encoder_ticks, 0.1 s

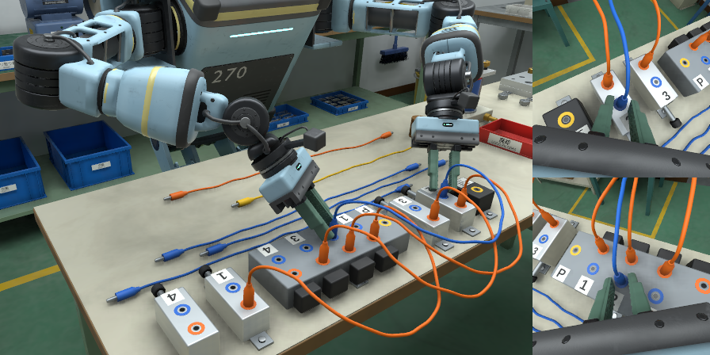R joints 123 50 -102 102 72 -41 26, 634 -189 856, 53 37 -76, 57 -82 0, 22. L joints 123 34 -101 93 74 -41 25, 649 76 859, 48 -44 -76, -68 -74 0, 22. Torso joints 339. Base. Camera 1092 -629 1274, -72 51 -47, 57 82 1
3450,2612,889,3205,2864,1578,2346,22,3450,2432,896,3108,2892,1578,2338,22,339,0,0,2048

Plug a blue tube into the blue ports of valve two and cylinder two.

3466,2627,885,3228,2870,1569,2350,22,3460,2447,899,3130,2897,1567,2341,22,339,0,0,2048
